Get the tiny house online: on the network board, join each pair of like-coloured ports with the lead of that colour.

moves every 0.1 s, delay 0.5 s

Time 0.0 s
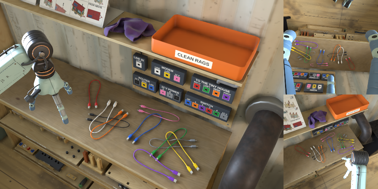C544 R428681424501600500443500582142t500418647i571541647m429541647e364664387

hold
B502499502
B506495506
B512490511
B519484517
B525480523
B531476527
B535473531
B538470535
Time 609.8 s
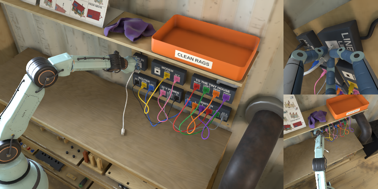C544 R496749568544560567587452486007t500484646i506502642m488507646e402687477

R501500502499499500500t500514493i495497497m511491493
R500499501m512491493
R500499501499499500500t500514493
R501499502498499500500m511490493
R502500503m511489493
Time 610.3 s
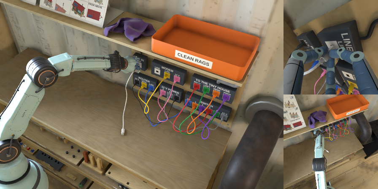C544 R496749568544560567587452486007t500484646i505502642m488507646e402687477

R502501502
R502501501
R503502502
R502503502
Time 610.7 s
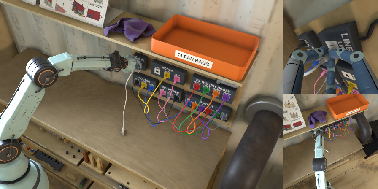C544 R496749568543561567587452488006t500485646i505502641m489507645e402687477

R500502503
hold
R500500503
R501500503
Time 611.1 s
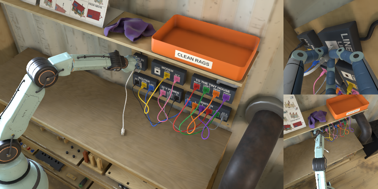C544 R496749568543562566587452489006t500485646i504502641m488507646e402687477

R502500502t499515492i497498498
hold
hold
hold
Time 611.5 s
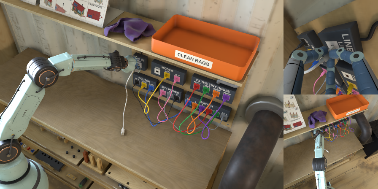C544 R496749568543562566587452489006t500485646i504502641m488507646e402687477

hold
R501500501t499515492m512489492
R500500500
R500501500501499500500
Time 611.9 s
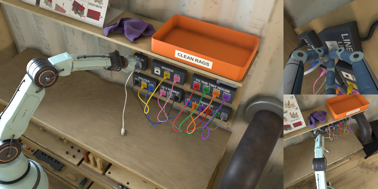C544 R496749568543562566587452489006t500485646i504502641m488507646e402687477

R500502500
R500502501500499501500
R501502502t499512494i502501502m507491495
Rt499511494m507490495
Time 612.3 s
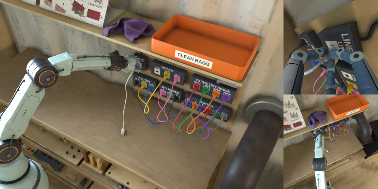C544 R496749568543562566587452489006t500485646i504502641m488507646e402687477

R501500502t499511494
R501500502t499511494
R501500502t499512494i499499499m509489494
R501500503t499513494i496498498m511488493
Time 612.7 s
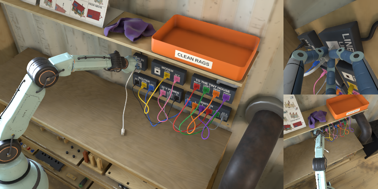C544 R496749568541562567587452490006t500485646i504502641m488508646e402687477

R501500503t499514493i494497497m512487492
R501500503t499514492i494496496m513487491
R502500503t499514492
R502501504t499514492
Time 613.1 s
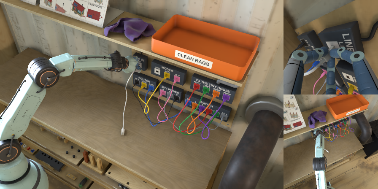C544 R496750568541562567587453490008t500486645i506503643m488508646e403688478

hold
hold
hold
R501501502
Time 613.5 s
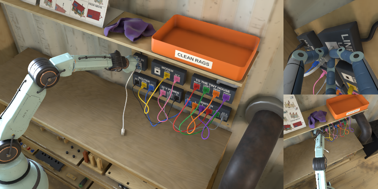C544 R496749569541562567587453490006t500486645i505502642m488508646e403688478

R501501503501500499500t499514492i495498497
R502501504503500499500
R503501505503501499500
R504501506
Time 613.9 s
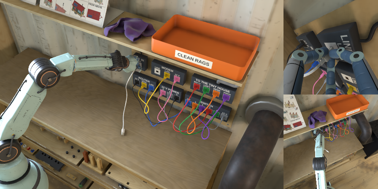C544 R497749569541562567587453490006t500486645i505502641m488508646e404689478

R504501506
Rt499514493i497499498
hold
hold
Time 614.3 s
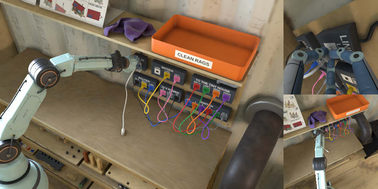C544 R497749570542560568587452488006t500486645i504502641m488508646e404689478

R502501503t499508497i498500500m507493496
R501500502t500501500i499500500m501499500
R501500501t500498500i502501500m498501500
R501501501501500500500i503501500
R500502500504499499500
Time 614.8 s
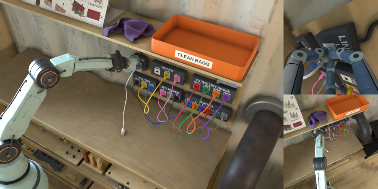C544 R497749570542559568587452488006t500486645i504501641m487507646e404689478

R499502498507498497500
R498501498508499496500
R498502497507501495500
R497503496507500496500
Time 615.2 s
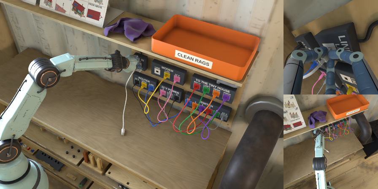C544 R497749570542559569587452488009t500484646i504502640m485508646e403689478

R497503495508499496500
R498503495508500495500t500501499
R497503496508501495500
R495505494511500494500t500501500
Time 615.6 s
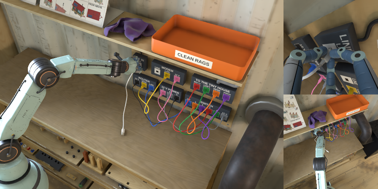C544 R497750570544550575585450484011t500483645i506503641m485509646e403688477

R495506492514500492500
R496506491515500490500
R497505493514500491500i497499499
R499503496509500494500i497498499
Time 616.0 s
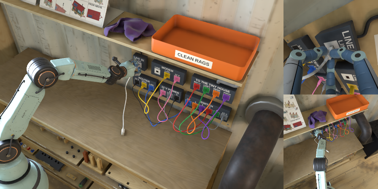C544 R496751568547538580581446478011t500484645i506503641m485509646e403687476

Ri499499499
hold
hold
R500501499t500502501i507505504m503499500
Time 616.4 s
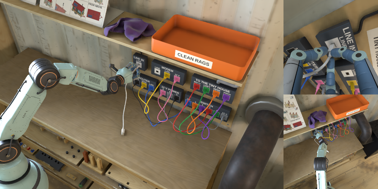C544 R493752565550516585575442467012t500484645i508504642m485508646e404688476

Ri507506505m503499501
Rt500503501m503499501
Rt500504500m504498500
Rt500504501m505497500
Rt500505500i501500500m505497500
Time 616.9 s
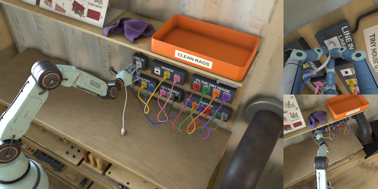C544 R493752564550510586573441464011t500484645i508503642m485508646e406690476

R500499501t500505500m504497500
R500498501t500506500m505497500
R501497502t500505497i494496497m507496496
R501498503t500512493i484491492m516490489
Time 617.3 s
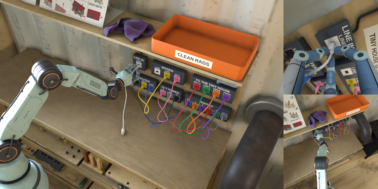C544 R493753564550510586573441464013t500488646i514509646m488507647e406690476

R503499506t500520487i475486484m526485480
R503499508t500525483i472484479m531481472
R504499510t500526482i472484478m532481471
R505499512
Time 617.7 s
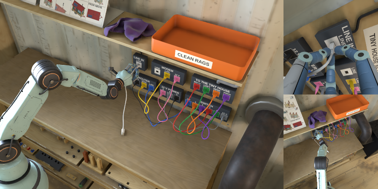C544 R493752564550510586573442464007t500492647i515509646m492505648e406690476

R506499514
R508499516
R508499517
R509499518
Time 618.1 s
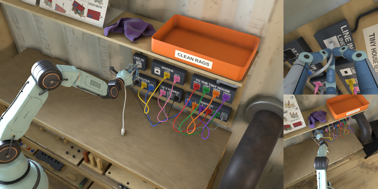C544 R494752564551510586573442464002t500494646i510506644m493505647e406690477

R509498519
hold
hold
R505499509t500523484i475487481m529484475
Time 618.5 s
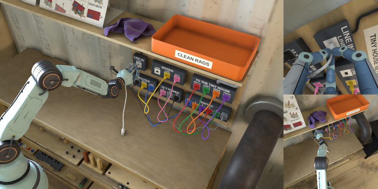C544 R494752565551510586573442464002t500493646i510505644m493504647e407691477

R501500502500500500500t500508493i487494492m514492489
R499500499t500490499i504503500m494504498
R498500498t500484501i510507503m487508500
R494498490t500483501i512508503m485509500
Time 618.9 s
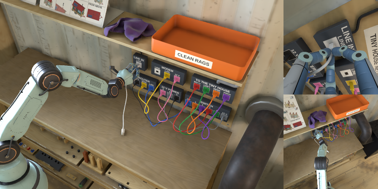C544 R494752565551510585573442464002t500493646i511505644m493504647e407691478

R490496482t500490502i509506503m489506502
R486499474500499500500t500497500i503502501m496502501
R484504467497498500500t500501500
R484510463489495501500
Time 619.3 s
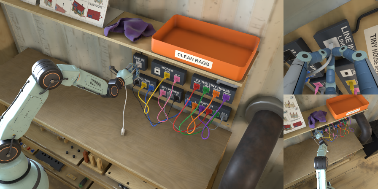C544 R494752565551511585573442464004t500491645i511505644m492504646e406690477

R485515463482491502500
R488518466478488502500
R491520472477488502500
R494520477477488502500
